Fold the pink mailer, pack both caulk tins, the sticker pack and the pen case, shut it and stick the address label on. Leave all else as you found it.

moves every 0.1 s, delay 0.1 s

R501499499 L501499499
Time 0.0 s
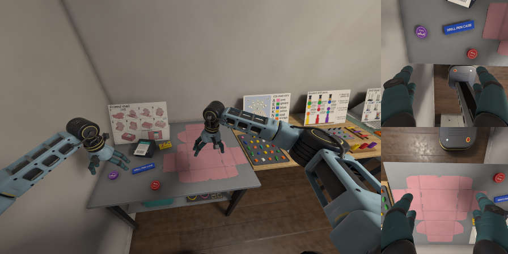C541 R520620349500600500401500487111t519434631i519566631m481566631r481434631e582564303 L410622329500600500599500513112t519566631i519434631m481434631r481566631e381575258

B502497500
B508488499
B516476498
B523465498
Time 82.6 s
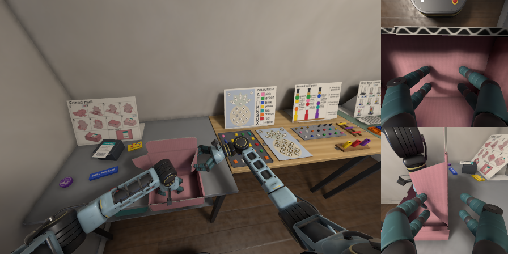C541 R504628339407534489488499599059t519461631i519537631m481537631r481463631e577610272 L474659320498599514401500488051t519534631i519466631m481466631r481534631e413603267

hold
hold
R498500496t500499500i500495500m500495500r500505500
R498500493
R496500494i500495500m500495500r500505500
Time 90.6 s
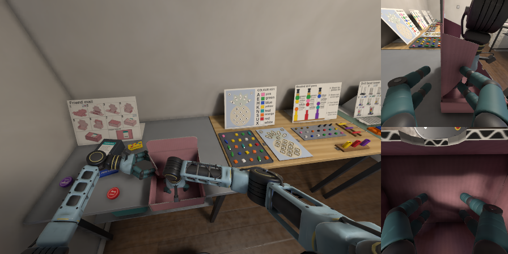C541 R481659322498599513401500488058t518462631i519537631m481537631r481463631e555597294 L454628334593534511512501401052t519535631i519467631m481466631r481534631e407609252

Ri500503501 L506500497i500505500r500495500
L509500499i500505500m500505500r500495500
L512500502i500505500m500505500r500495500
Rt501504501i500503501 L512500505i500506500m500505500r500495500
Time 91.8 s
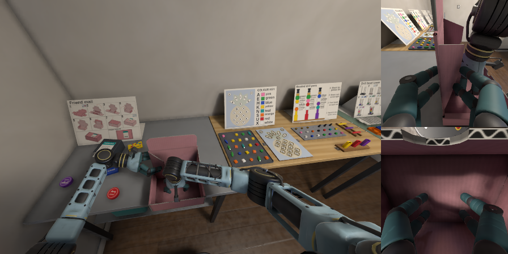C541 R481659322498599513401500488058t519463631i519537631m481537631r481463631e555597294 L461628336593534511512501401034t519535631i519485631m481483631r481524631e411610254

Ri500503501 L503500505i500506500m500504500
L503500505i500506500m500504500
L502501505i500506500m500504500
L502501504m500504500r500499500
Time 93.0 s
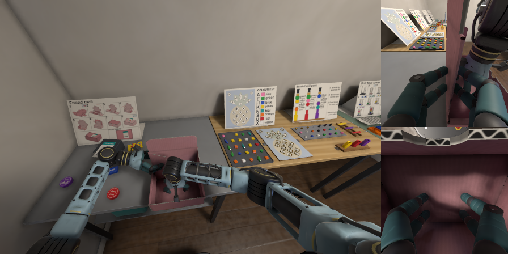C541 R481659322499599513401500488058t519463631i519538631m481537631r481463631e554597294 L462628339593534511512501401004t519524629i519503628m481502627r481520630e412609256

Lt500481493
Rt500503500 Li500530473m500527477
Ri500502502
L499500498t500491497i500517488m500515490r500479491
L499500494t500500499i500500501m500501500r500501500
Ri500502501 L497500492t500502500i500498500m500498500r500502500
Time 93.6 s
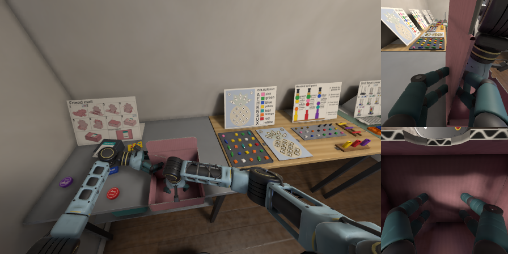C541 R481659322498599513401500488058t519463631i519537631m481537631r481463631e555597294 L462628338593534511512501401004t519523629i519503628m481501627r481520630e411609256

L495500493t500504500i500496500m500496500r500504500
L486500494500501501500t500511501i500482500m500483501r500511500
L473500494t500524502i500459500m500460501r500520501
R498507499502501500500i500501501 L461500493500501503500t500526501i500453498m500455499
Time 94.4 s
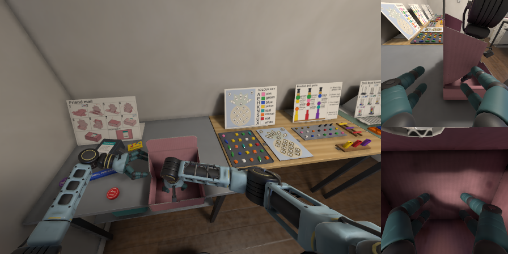C541 R477657324498598518401500488056t519466631i519538632m481537631r481463631e552596293 L442628332590543511511501401079t519553630i519458630m481458630r481540631e402606250

R474496524506501501500t500497500 L464497485505510527500t500487501i500503501
R480498529505501501500i500499499 L479499487508516533500t500492500
R488499532 L488500489510520536500
R495499527 L490501489510521536500
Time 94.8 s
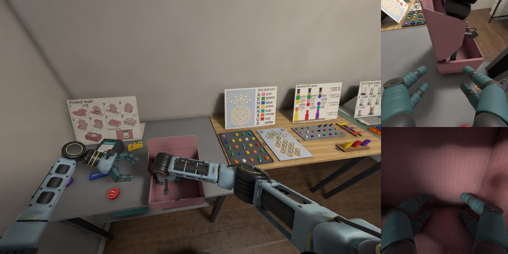C541 R470656334498597524401501489057t519463631i519537631m481537631r481463631e542593295 L431628328571570504495511401064t519540631i519460631m481460631r481540631e394600250

R498500516 L490501489511522536500
R500500506 L490501488511521536500
L490501487511521536500
L492500490509517530500
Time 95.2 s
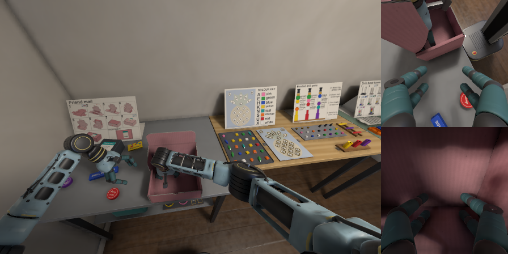C541 R469656338498597524401500490057t519463631i519537631m481537631r481463631e540592295 L426629324536593502464515408063t519540631i519460631m481460631r481540631e389595251

L496500494505511518500
hold
hold
hold
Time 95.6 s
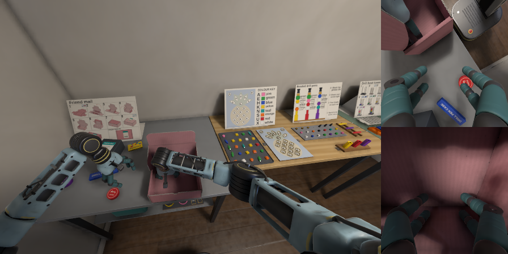C541 R469656338498597524401500490057t519463631i519537631m481537631r481463631e540592295 L425629323521598503453513413063t519540631i519460631m481460631r481540631e388593251

hold
hold
R502499499 L502500499
hold
R502499499 L502500499
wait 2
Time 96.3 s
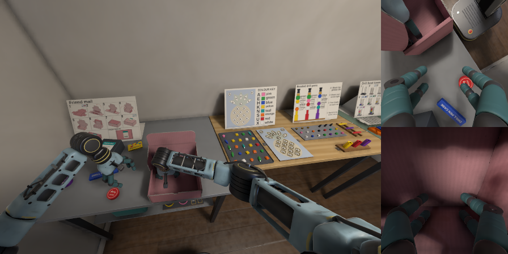C541 R469656338498597524401500490057t519463631i519537631m481537631r481463631e541592295 L425629323521598503453513412063t519540631i519460631m481460631r481540631e388593251

hold
B501501500
B502502500
B503503500
B505505500
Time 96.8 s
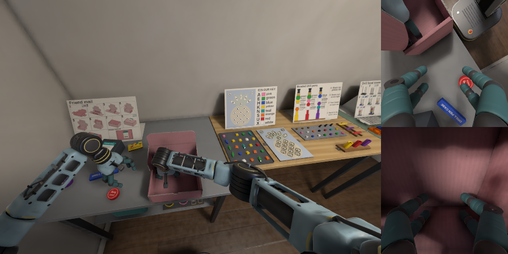C541 R469656338498597524401500490057t519463631i519537631m481537631r481463631e540592295 L425629323521598503453513412063t519540631i519460631m481460631r481540631e388593251

B506506500
B506506500
B506506500
B507507500
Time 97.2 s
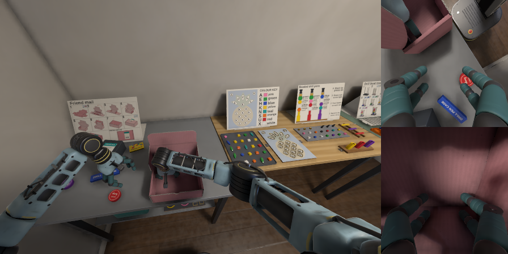C541 R469656338498597524401500490057t519463631i519537631m481537631r481463631e541592295 L425630323521598503453513412063t519540631i519460631m481460631r481540631e389593251

B507507500
B507507500
B507507500
B507507499
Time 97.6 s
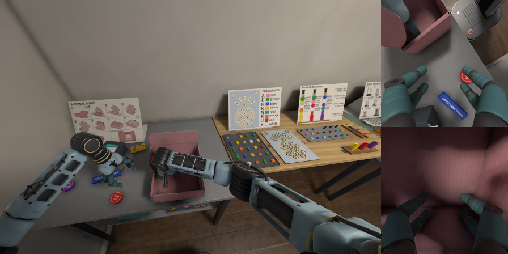C541 R469656338498597524401500490057t519463631i519537631m481537631r481463631e541592295 L425629323521598503453513412063t519540631i519460631m481460631r481540631e388593251

B507507499
B506506500
B505505500
B504504500
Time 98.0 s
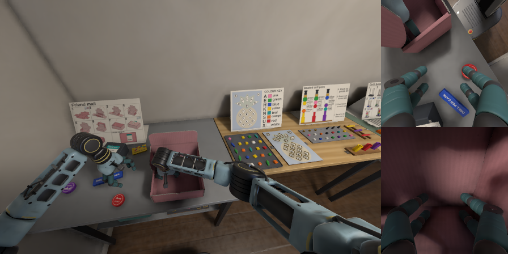C541 R469656338498597524401500490057t519463631i519537631m481537631r481463631e541592295 L425630323521598503453513412063t519540631i519460631m481460631r481540631e389593251

B503503500
hold
hold
B502501500
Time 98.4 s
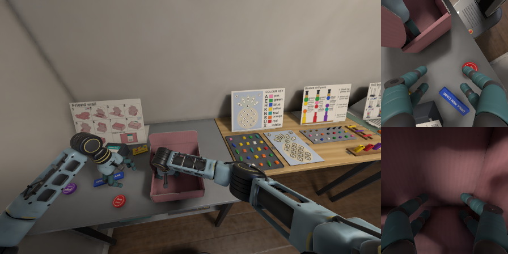C541 R469656338498597524401500490057t519463631i519537631m481537631r481463631e541592295 L425629323521598503453513412063t519540631i519460631m481460631r481540631e388593251

B504504500
B505505500
B505505500
B504504500
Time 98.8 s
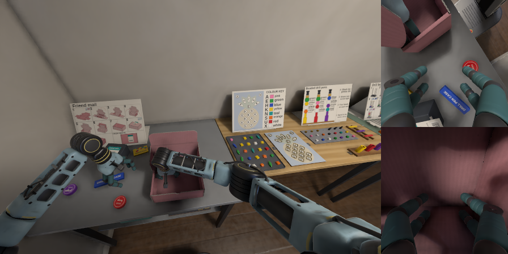C541 R469656338498597524401500490057t519463631i519537631m481537631r481463631e541592295 L425630323521598503453513412063t519540631i519460631m481460631r481540631e389593251

hold
hold
hold
hold
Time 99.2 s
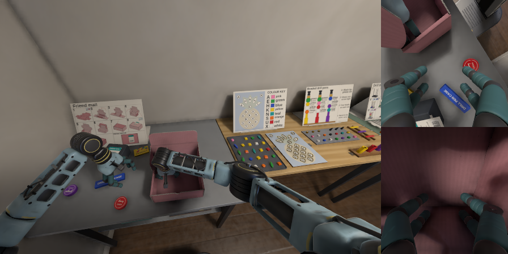C541 R469656338498597524401500490057t519463631i519537631m481537631r481463631e541592295 L425629323521598503453513413063t519540631i519460631m481460631r481540631e388593251

hold
hold
R502496498
R509481490
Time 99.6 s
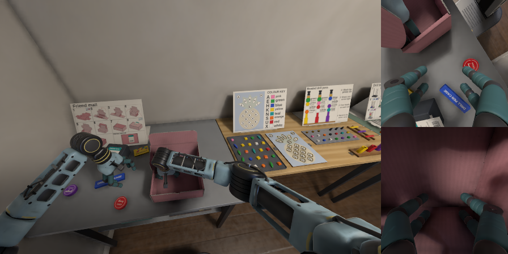C541 R469656338498597524401500489057t519463631i519537631m481537631r481463631e541592295 L425630323521598503453513412063t519540631i519460631m481460631r481540631e388593251

R517465481
R523451474
R527447470
R536455463
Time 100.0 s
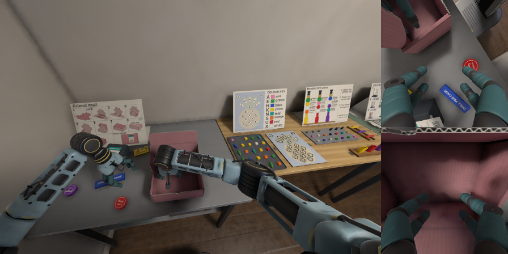C541 R474644332497597525401499489058t519463631i519537631m481537631r481463631e548592297 L425629323521598503453513412063t519540631i519460631m481460631r481540631e388593251

R547467458
R560480463
R569487474
R575493489498501499500
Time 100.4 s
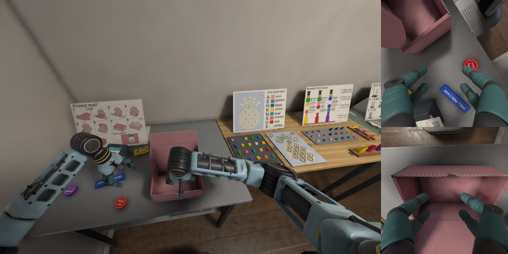C541 R493632318496597525401499489058t519463631i519537631m481537631r481463631e570592295 L425629323521598503453513412063t519540631i519460631m481460631r481540631e388593251

R578496500
R579498508
R579498511498502499500e568471471
R577498514493508501500e559467470
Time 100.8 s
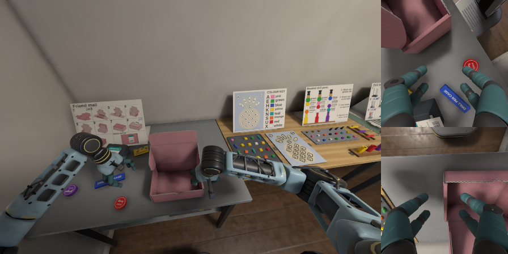C541 R519631319497597523400499490058t519463631i519537631m481537631r481463631e594586286 L425629323521598503453513412063t519540631i519460631m481460631r481540631e388593251

R572497517487516503500
R560497519481524506500
R546497519479528508500
R527497513484521506500
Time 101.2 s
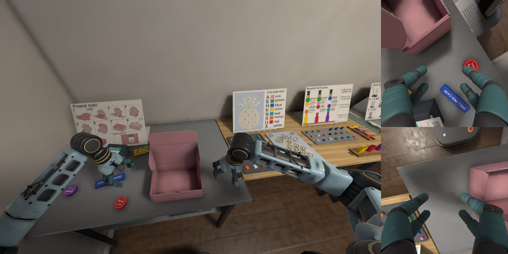C541 R540631325494600506401493514058t519463631i519537631m481537631r481463631e606577278 L425629323521598503453513412063t519540631i519460631m481460631r481540631e388593251

R513498507
R504499501497504501500
R501499499
hold
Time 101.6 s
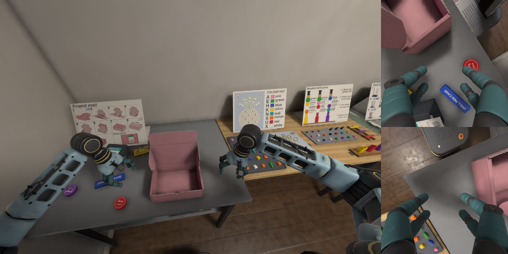C541 R544630326491600499404491525058t519463631i519537631m481537631r481463631e607577278 L425629323521598503453513412063t519540631i519460631m481460631r481540631e388593251

hold
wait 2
R499500499
hold
R499500499
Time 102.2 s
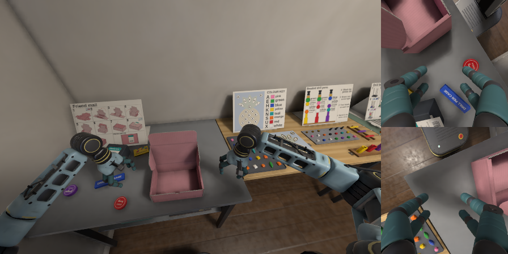C541 R543631326491600499404491525058t519463631i519537631m481537631r481463631e607577278 L425629323521598503453513412063t519540631i519460631m481460631r481540631e388593251

hold
hold
B503500500
B513501500
B526501500
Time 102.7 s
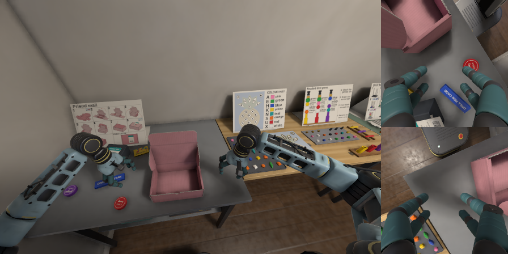C541 R543630327491600499404491525058t519463631i519537631m481537631r481463631e607577280 L425629324521598504453513413063t519540631i519460631m481460631r481540631e388593253

R499501503 B537501500
B544501500
B546501500
B543501500
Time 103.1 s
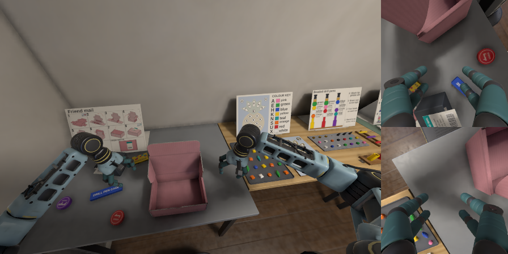C541 R543631327491600499404492525058t519463631i519537631m481537631r481463631e607577275 L425630323521598503453513412063t519540631i519460631m481460631r481540631e388593248

B536501500
B526501500
B513501500
hold
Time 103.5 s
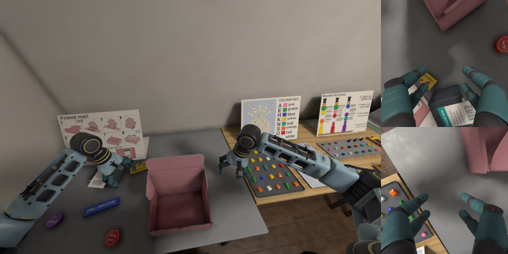C542 R543631325491600499404492525058t519463631i519537631m481537631r481463631e607576276 L425630322521598503453513412063t519540631i519460631m481460631r481540631e388593249

hold
hold
hold
hold
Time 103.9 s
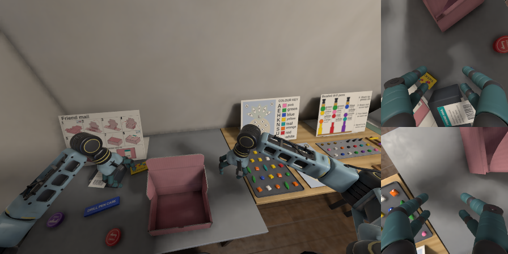C541 R543630327491600499404491525058t519463631i519537631m481537631r481463631e607577278 L425629323521598503453513413063t519540631i519460631m481460631r481540631e388593252

hold
hold
hold
L500500510499487503500t500506500i500494500m500494500r500506500
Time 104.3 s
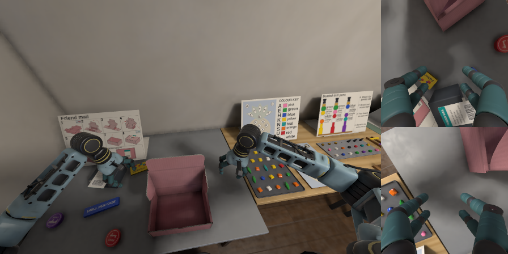C541 R543630326491600499404491525058t519463631i519537631m481537631r481463631e607577278 L425629323521598503453513412063t519540631i519460631m481460631r481540631e388593251

L500502523498474506500
L499503532497464508500
L500503534497461508500
L499504534496461508500
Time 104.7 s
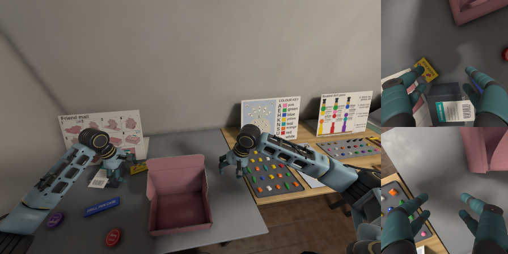C541 R543631326491600499404492525058t519463631i519537631m481537631r481463631e607577278 L424631332512599505486507401074t519546631i519455631m481455631r481545631e394594259

L499506534495461508500
L499514536495462507500
L499523536495465506500
L499534530497476505500
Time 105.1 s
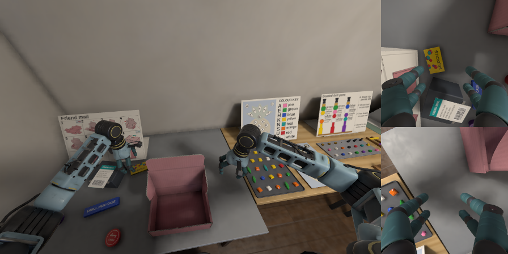C541 R543631326491600499404492525058t519463631i519537631m481537631r481463631e607577278 L424635345503600501530500404075t519546631i519455631m481454631r481545631e404593270

L500539522499487503500
L499530512
L499516504
L499505500
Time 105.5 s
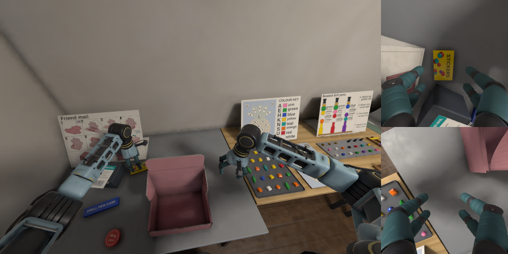C541 R543631326491600499404491525058t519463631i519537631m481537631r481463631e607577277 L424645350500600499540499408075t519546631i519455631m481454631r481545631e410592274

hold
hold
hold
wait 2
L499499499
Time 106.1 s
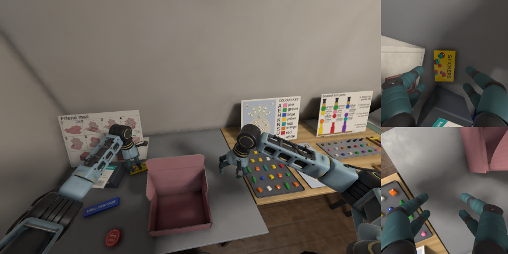C541 R543631326491600499404491525058t519463631i519537631m481537631r481463631e607577278 L424646350500600500540500408075t519546631i519455631m481454631r481545631e410593274

L498499499
hold
hold
hold
L500516499t500494500i500506500m500507500r500494500
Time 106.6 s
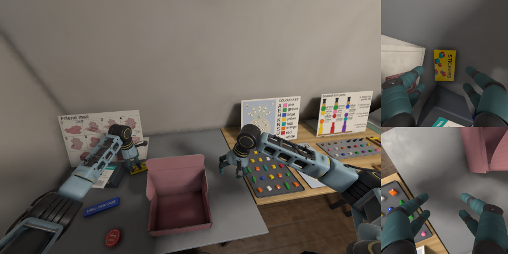C541 R543631326491600499404491525058t519463631i519537631m481537631r481463631e607577278 L423646350500600500540500408075t519546631i519455631m481454631r481545631e410592274

L500532498t500488500i500512500m500513500r500488500
L500539498t500488500i500512500m500513500r500488500
L500534498t500496500i500503500m500503500r500497500
L500521499t500496500i500507500m500507500r500493500
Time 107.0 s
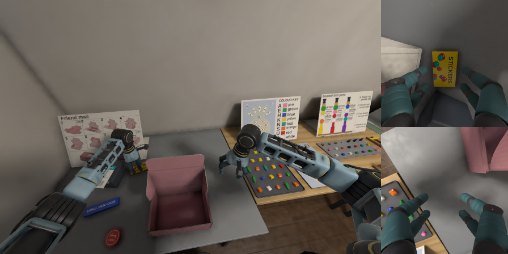C541 R543631326491600499404491525058t519463631i519537631m481537631r481463631e607577278 L423656350500600500540500408054t519535631i519465631m481465631r481536631e413594275

L500510499t500495500i500505500m500505500r500495500
Lt500496500
Lt500493499i500510498m500511498r500489498
Lt500489498i500517497m500517497r500483497
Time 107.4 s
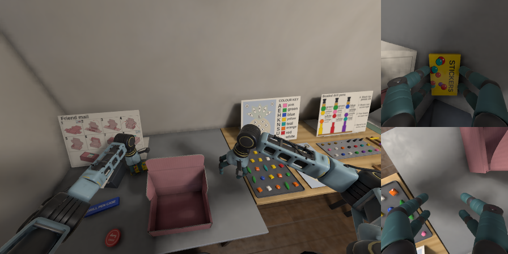C541 R543631326491600499404491525058t519463631i519537631m481537631r481463631e607577278 L423659351500600500540500408051t519534631i519466631m481466631r481534631e414594275

Lm500518497
Lm500517497
Li500516497r500484497
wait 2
L499490498
L500478498
L500462499
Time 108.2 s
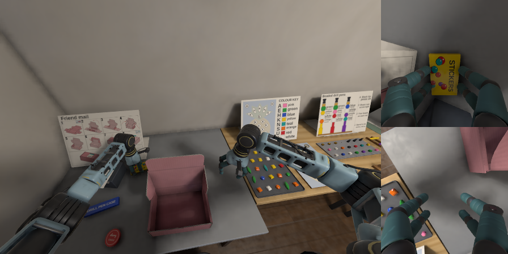C541 R543631326491600499404491525058t519463631i519537631m481537631r481463631e607577277 L423657350500600500540500408049t519533631i519467631m481468631r481533631e413594274

L500452499
L499445499
L500447498
L500462498
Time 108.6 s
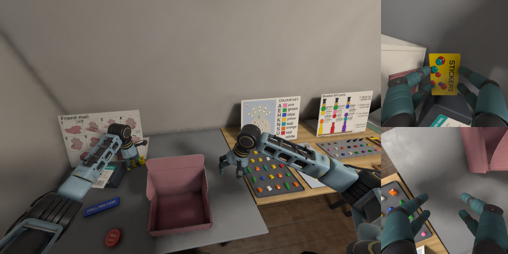C541 R543631326491600499404491525058t519463631i519537631m481537631r481463631e607577278 L423640350500600501540501408049t519533631i519467631m481468631r481533631e409592275

hold
L500493499
hold
hold
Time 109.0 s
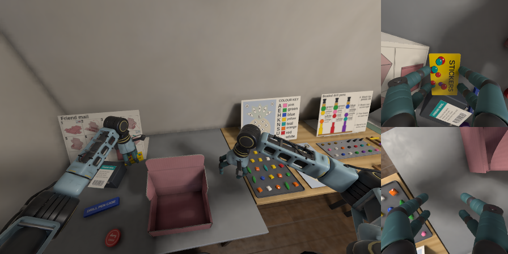C541 R543631326491600499404491525058t519463631i519537631m481537631r481463631e607577277 L423635350500600500540500408049t519533631i519467631m481468631r481533631e409590275

hold
B496500500
B484500500
B468500500
L500496494 B455500501
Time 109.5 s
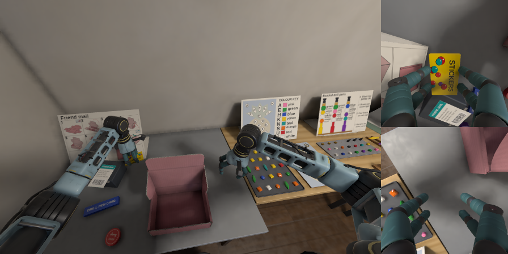C542 R543631325491600498404492525058t519463631i519537631m481537631r481463631e608576272 L424636349500600500540500408049t519533631i519467631m481468631r481533631e409590270

B449500501
B449500500
B456500500
B470500500
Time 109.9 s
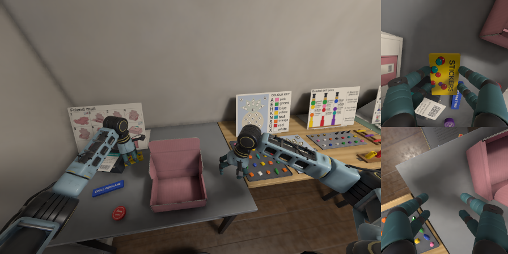C541 R543630327491600500404491525058t519463631i519537631m481537631r481463631e607577277 L423634351500600501540501408049t519533631i519467631m481468631r481533631e409591275

B486500500
hold
hold
hold
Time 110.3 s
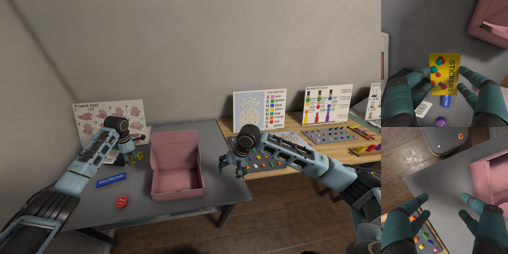C541 R543631327491600499404491525058t519463631i519537631m481537631r481463631e607577278 L423635351500600500540500408049t519533631i519467631m481468631r481533631e409590276

hold
hold
hold
hold
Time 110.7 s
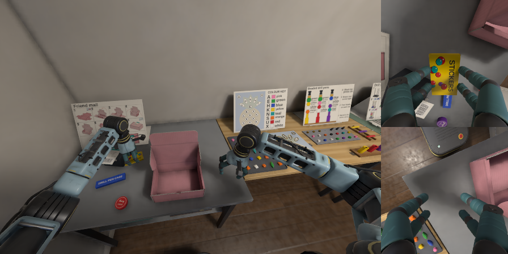C541 R543630326491600499404491525058t519463631i519537631m481537631r481463631e607577278 L423635350500600500540500408049t519533631i519467631m481468631r481533631e409590276

hold
hold
hold
L501494482500514500500
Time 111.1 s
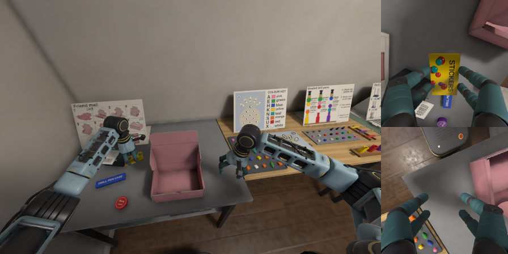C541 R543631326491600499404491525058t519463631i519537631m481537631r481463631e607577277 L423635350500600500540500408049t519533631i519467631m481468631r481533631e409590275

L502490466500528500500
L504490457500539500500
L506493457500543500500
L509496461499545500500
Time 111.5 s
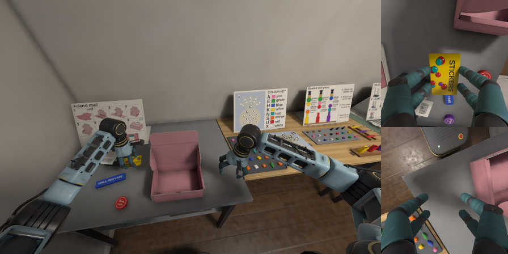C541 R543631326491600499404491525058t519463631i519537631m481537631r481463631e607577278 L424632340500600501510501400049t519533631i519467631m481468631r481533631e401594267

L510498464499545500500
L510498467498545500500e478493483
L510499468498545500500e477487486
L510499468499545500500
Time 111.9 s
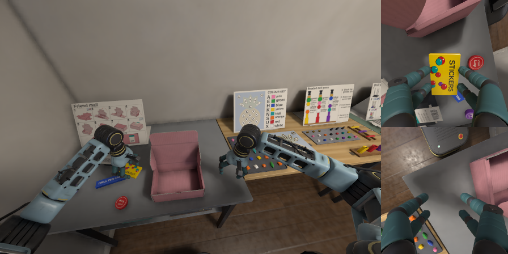C541 R543631326491600499404491525058t519463631i519537631m481537631r481463631e607577278 L427632329499600501458501409049t519533631i519467631m481468631r481533631e393592260

L512499468499545499500
L516499469499545499500
L523499472499544500500
L537499477499540500500
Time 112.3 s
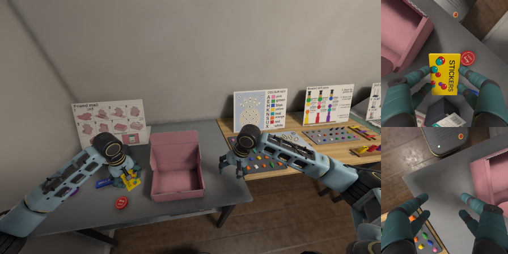C541 R543631327491600499404491525058t519463631i519537631m481537631r481463631e607577278 L432631318500600501418501443049t519533631i519467631m481468631r481533631e388590256

L552500483499535500500
L564500491499525500500e525503531
L571501497499517500500e534502539
L573500502500511500500e538496543
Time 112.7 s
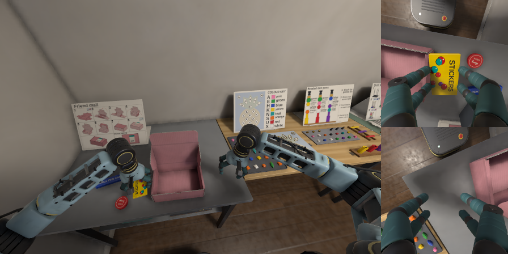C541 R543631327491600499404492525058t519463631i519537631m481537631r481463631e607577278 L449632313499600500402499478049t519533631i519467631m481468631r481533631e396591264

L572501505500509499500e545498540
L568502513500508499500e550498536
L562506522500506499500e553498532
L553510533
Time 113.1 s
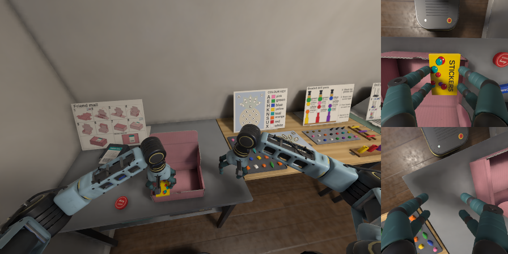C541 R543630326491600499404492525058t519463631i519537631m481537631r481463631e607577278 L471632315499600500401499488049t519533631i519467631m481468631r481533631e408591274

L543516538
L533529532
L524541521
L517549510
